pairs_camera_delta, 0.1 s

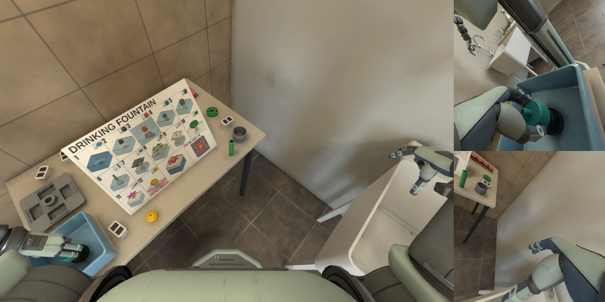R 445 54 489, 0 54 84, 0 -84 54, 81, tips 13 -11 103, 20 89 104, 5 90 105, -8 34 56. L -462 291 562, -1 54 84, -100 0 -1, 39, tips 12 -14 104, 20 -66 105, 5 -66 105, -9 -36 47. Base. Head 0 57. Camera 701, 0 -54 -84

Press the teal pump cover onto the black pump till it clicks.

R: position x=-1 y=+0 z=+0 thumb thumb_x=+0 thumb_y=+0 thumb_z=+0 index index_x=+0 index_y=+0 index_z=+0 middle middle_x=+0 middle_y=+0 middle_z=+0 ring ring_x=+0 ring_y=+0 ring_z=+0 | L: position x=-1 y=+6 z=+10 grip=-15 thumb thumb_x=+2 thumb_y=-21 thumb_z=-5 index index_x=-1 index_y=+11 index_z=-2 middle middle_x=+0 middle_y=+10 middle_z=-2 ring ring_x=+0 ring_y=+0 ring_z=+0 | base forward=+0 left=+0 turn_left=+0.0 | head pan=-0.1 tilt=+0.0
